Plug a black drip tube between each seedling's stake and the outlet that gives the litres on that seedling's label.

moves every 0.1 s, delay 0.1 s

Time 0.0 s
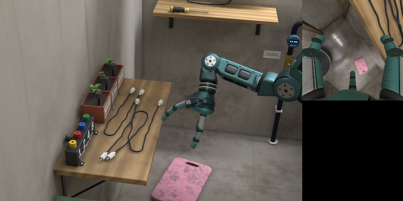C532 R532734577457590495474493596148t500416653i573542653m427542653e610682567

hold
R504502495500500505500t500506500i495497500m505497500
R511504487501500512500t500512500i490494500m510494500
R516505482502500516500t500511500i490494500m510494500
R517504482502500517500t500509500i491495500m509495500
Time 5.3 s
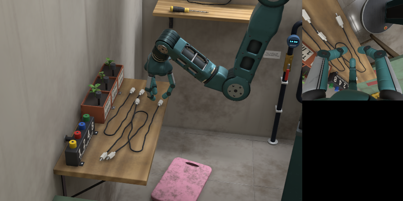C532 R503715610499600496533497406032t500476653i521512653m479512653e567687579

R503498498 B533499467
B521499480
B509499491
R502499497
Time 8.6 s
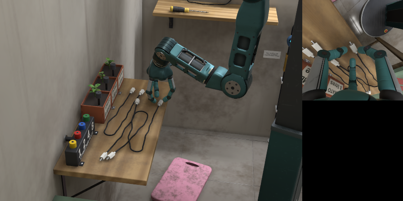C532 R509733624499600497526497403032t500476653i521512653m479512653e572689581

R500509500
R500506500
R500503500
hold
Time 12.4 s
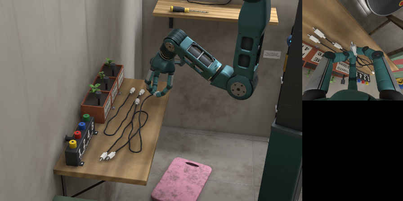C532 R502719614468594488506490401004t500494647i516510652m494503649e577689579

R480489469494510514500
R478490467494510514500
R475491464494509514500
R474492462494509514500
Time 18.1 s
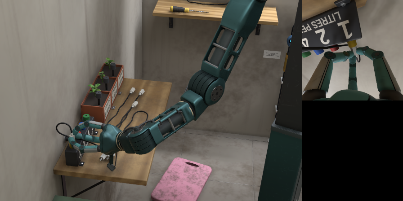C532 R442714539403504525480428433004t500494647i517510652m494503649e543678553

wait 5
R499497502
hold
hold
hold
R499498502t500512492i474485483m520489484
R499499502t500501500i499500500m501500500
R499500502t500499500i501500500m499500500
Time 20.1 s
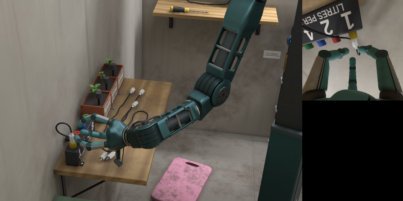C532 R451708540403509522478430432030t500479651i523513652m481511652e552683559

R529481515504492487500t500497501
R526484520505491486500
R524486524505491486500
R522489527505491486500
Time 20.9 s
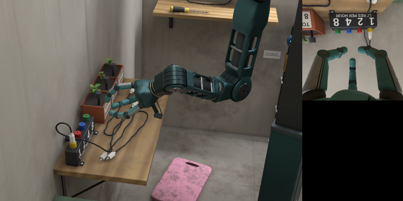C532 R472698562413549501473452416032t500476652i522512652m479512652e570689577

R516500539506490485500
R514502540505490485500
R513503541505491485500
R512505541505491485500
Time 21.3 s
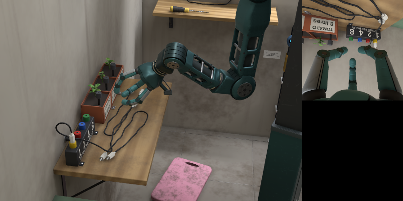C532 R479700580426567493477465409032t500476652i522512652m479512652e573689579

R510507540506491485500
R509509540506491485500
R507511539505491485500
R505513537505491485500
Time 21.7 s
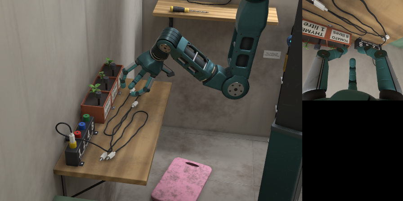C532 R483704597444582489483476404032t500476652i522512652m479512652e567689581

R504515535506491485500
R503516532506491485500
R502518529506491485500
R500520526505491484500
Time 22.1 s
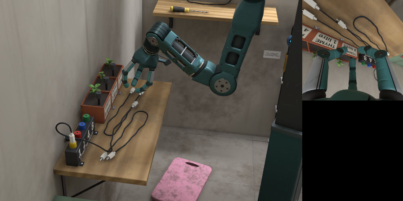C532 R485711612466593490493487401032t500476652i522512652m479512652e559687584

R498521523505491485500
R496523518506491485500
R495524513506491485500
R495521507504492488500
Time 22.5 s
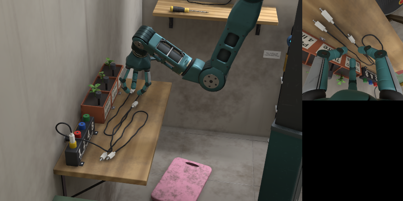C532 R485722620490599495505495400032t500476652i522512652m479512652e551685587

R496515503503494492500
R498508501502497496500
hold
R500500500
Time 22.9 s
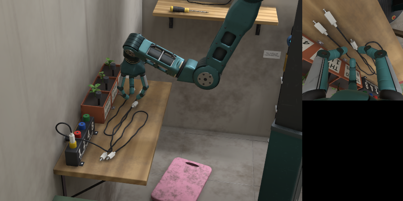C532 R484726621498600497510497401032t500476652i522512652m479512652e548684587

hold
hold
R500506499500499500500
R501513498500497500500
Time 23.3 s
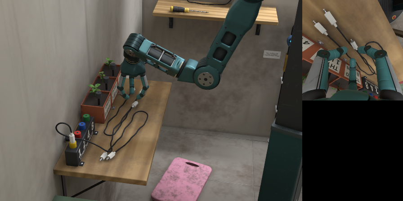C532 R484727621498600497511497401032t500476652i522512652m479512652e548684587

R501517498500496500500
R501517499500496500500
R501516499
R500513499
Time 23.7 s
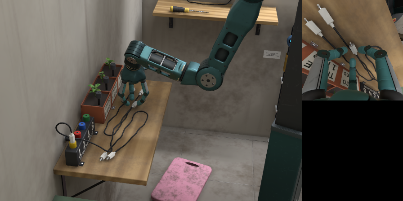C532 R484734620498600497516497401032t500476652i522512652m479512652e551685587

R500509500
R500506500
hold
Rt500499501
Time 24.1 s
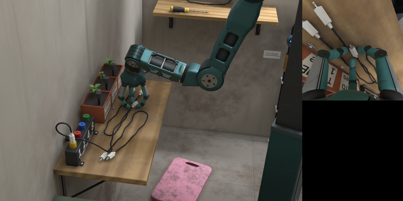C532 R484736620498600497516498401031t500476652i521512652m479512652e551685587

hold
hold
Rt500504501i496498501m504498501
Ri496498500
Rt500504500m504498500
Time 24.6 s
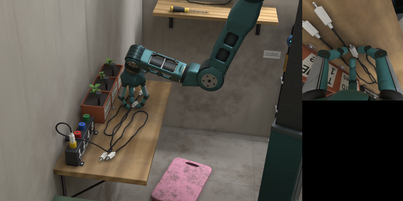C532 R484736620498600498516498401029t500478653i520512653m480511653e551685587

Rt500506500i495497500m505497500
Rt500506500m505497500
Ri496497500m505497500
Rt500501499i500500499m506497499
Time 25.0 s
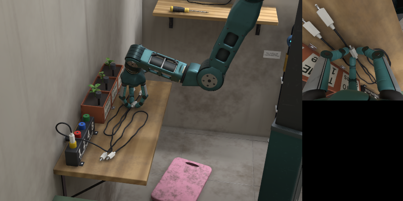C532 R484736621498600498516499401020t500481653i517510653m485509653e551685587

Rt500510496i489493495m512493494
Rt500525486i471483480m529483479
Rt500535476i459476463m540477461
R501504499t500534474i457475458m541476456
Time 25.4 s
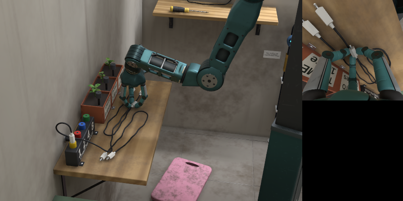C532 R484736620498600498516498401011t500488650i515509652m489506652e551685587

Rt500530477m539478458
R502502499t500526481m536479461
R502498499m533481465
R501493499
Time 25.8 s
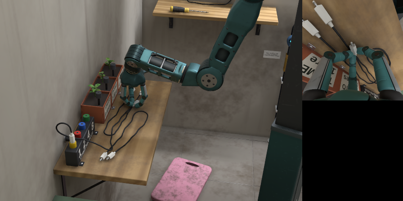C532 R484736620498600497516497401004t500493647i517510652m496503648e551685587

R500488500500500500500
R500483500
R500480500
R499483500
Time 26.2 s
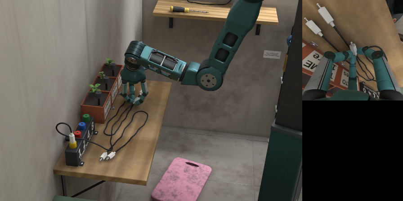C532 R484730620498600497516497401004t500493647i517510652m496503648e550685587

R500492500
hold
hold
hold
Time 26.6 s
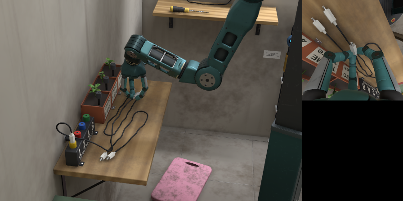C532 R484727620498600497516497401004t500493647i517510652m496503648e550685587

R500497500498502503500
R500493501496504507500
R500489502495506511500
R500486502493507514500
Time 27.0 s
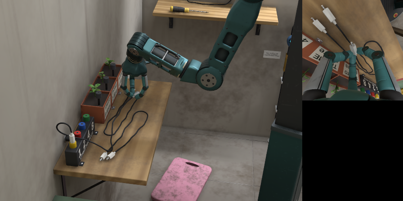C532 R484724620488599492511494401004t500493647i517510652m496503648e552685587

R499486502492507515500
R497485502493508514500
R496485502493508514500
R495485503492507514500
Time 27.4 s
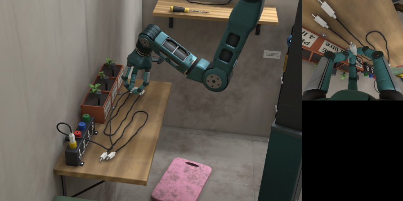C532 R482717621466593484502484401004t500493647i517510652m496503648e557687588

R495486503492507514500
R494486504493508514500
R494486504493508515500
R493487503492508515500
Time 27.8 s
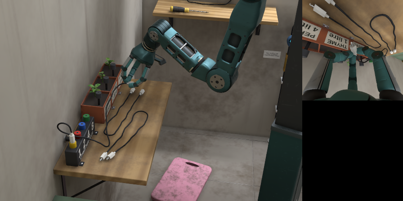C532 R479711622445581479496472404004t500493647i517510652m496503648e562687587

R492487503492507514500
R491487504493507514500
R491489504493508514500
R491490504493508515500
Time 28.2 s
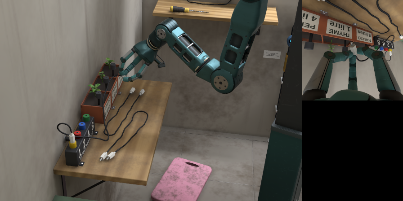C532 R474705624427564478492460409004t500493647i517510652m496503648e565688587

R491490504493508515500
R490491503492508514500
R489492503492507514500
R490494504493507515500
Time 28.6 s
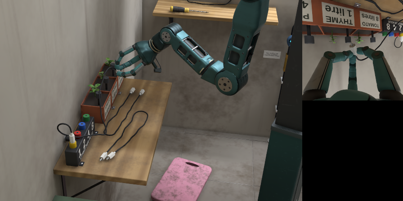C532 R469700625412544481492448415004t500493647i517510652m496503648e568688585

R490496504493508515500
R489497503493508514500
R489498502493508514500
R489500502492508515500
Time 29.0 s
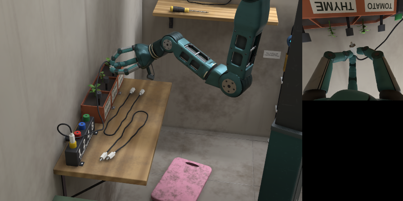C532 R464698627403522488495437422004t500493647i517510652m496503648e572689582

R489502502492508514500
R490504502493507513500
R493504501495506511500
R495503500497504507500
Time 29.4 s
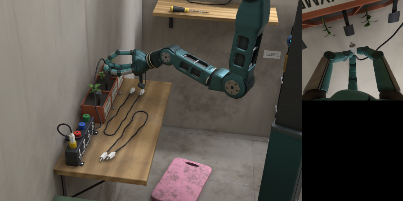C532 R460699628400502497500429429004t500493647i517510652m496503648e573689581

R497501500498502504500
hold
hold
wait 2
R501503500
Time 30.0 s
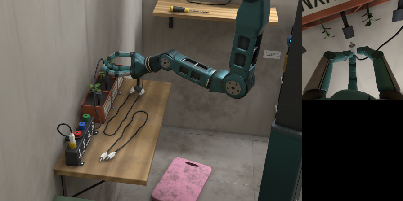C532 R459699628400499499502428431004t500493647i517510652m496503648e573689581

R502506500501500502500
R501507500
R500505500
R500504500
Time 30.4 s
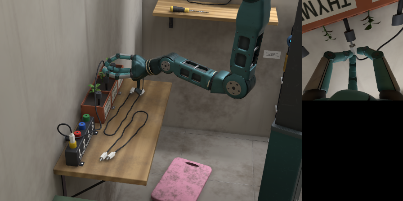C532 R460701628400497499503429430004t500493647i517510652m496503648e574689581

R500505500
R500507500
R500507500
R501510500
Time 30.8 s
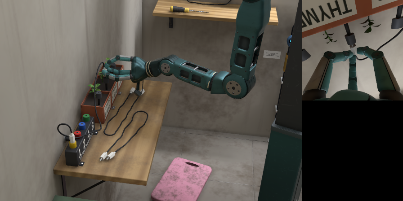C532 R460703628400496499504429430004t500493647i517510653m495503648e573689581

R501513501
R500516501
R500518500
R501521500
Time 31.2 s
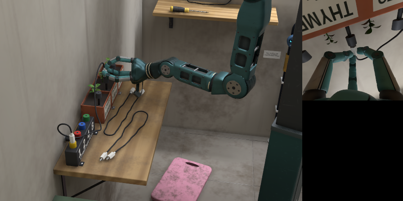C532 R460703628400493499505429430004t500494647i517510653m495503648e573689581

R501523500
R500523500
hold
hold
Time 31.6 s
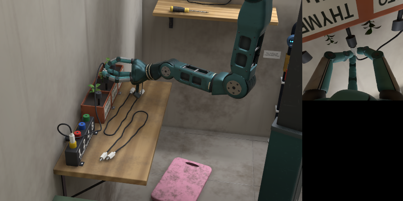C532 R460704628400492499506429430004t500494647i517510653m495503648e573689581

R500521500
R500514500
R500506500
R500505500
hold
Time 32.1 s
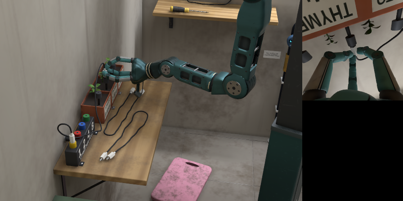C532 R460704628400495499504428430004t500493647i517510653m495503648e573689581

hold
R500509500
R500512501
R500515501
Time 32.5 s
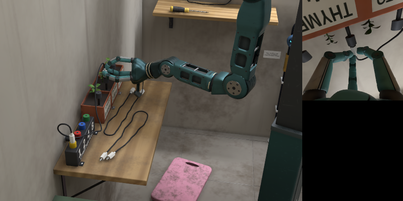C532 R460704628400494499505429430004t500493647i517510653m495503648e573689581

R500518500
R500520500
R500523500
R500526500
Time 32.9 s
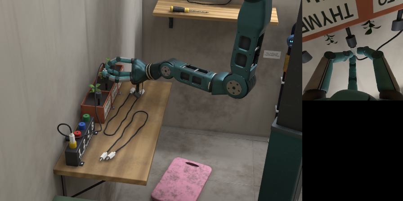C532 R460704628400492499506429430004t500494647i517510653m495503648e573689581

R500528500
R500529500
hold
hold
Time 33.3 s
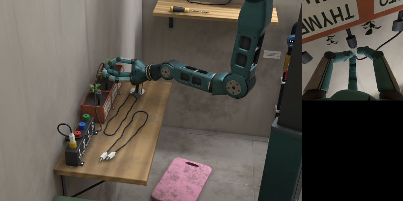C532 R460704628400491499507429430004t500494647i517510653m495503649e572689582

R501526499
R501516499
R500506499
R500504500
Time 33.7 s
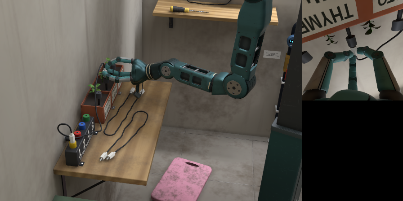C532 R460704628400495499504428430004t500494647i517510653m495503648e573689581

hold
hold
R500500501
R500495502
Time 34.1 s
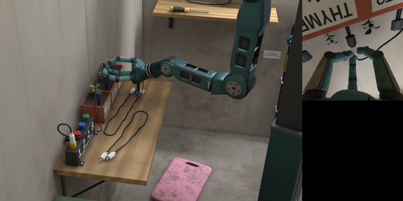C532 R460703628400496499503428430004t500493648i517510653m496503648e574689581

R499492502
R499490502
R501494501
hold
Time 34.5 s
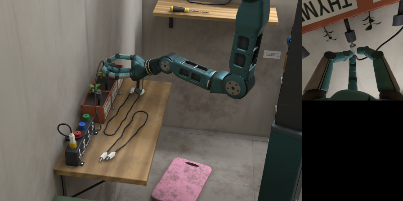C532 R460700628400497499503429430004t500493648i517510653m496503648e573689581

hold
hold
hold
hold
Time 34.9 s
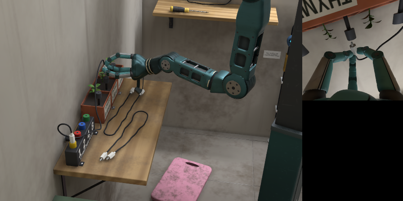C532 R460700628400497499503429430004t500493648i517510653m496503648e574689581

R501502499501500504500
R501503498502500508500
R501504498501500507500
R501504499501500504500
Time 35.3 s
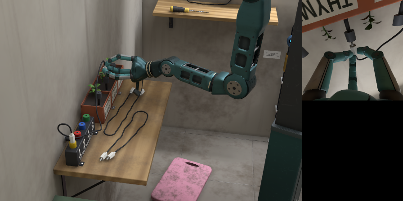C532 R460701628401489499509430429004t500493648i517510653m496503648e574689580

R501505500
R501506500
R500506500
R500509500
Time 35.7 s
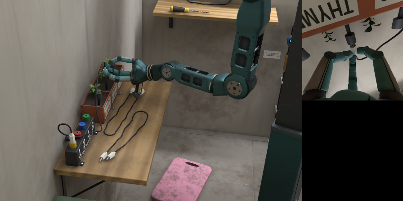C532 R460703628401487499510431428004t500493648i517510653m495503648e574689580

R499512501
R499514501
R500516500
R500519500
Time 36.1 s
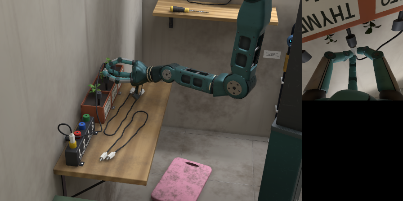C532 R461704628401485499511431428004t500494648i517510653m495503649e573689581

R499521500
R499523500
R499521500
R499520500
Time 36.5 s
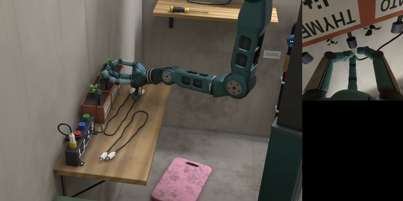C532 R461705628401484499512431428004t500494647i517510653m495503649e573689581

hold
R498518500
R499511500
R499504501
